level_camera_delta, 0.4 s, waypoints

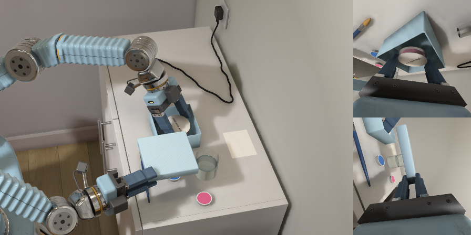R -17 994 740, 87 0 49, 0 -100 0, 20. L 50 1053 967, 45 86 -26, 51 0 86, 71. Camera 1107, 3 73 68, 100 -5 0

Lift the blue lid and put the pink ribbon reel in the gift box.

R500500500500500500498 L503522498501500501498
